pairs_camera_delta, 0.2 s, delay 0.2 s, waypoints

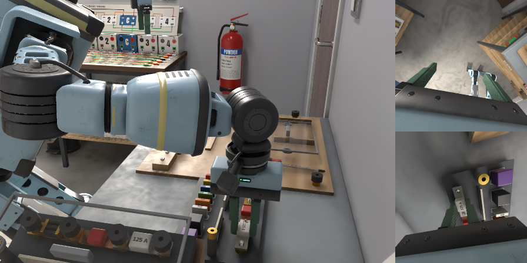R 80 164 656, 0 92 39, -97 -8 21, 21. L -209 -403 1490, 0 92 39, 32 37 -87, 110. Base. Camera 1255, 0 -92 -39

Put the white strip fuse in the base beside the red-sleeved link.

R: position x=+0 y=+0 z=+0 rotation rx=+0.2 ry=-0.7 rz=+0.3 grip=+10 | L: position x=+0 y=+0 z=+0 | base forward=+0 left=+0 turn_left=+0.0
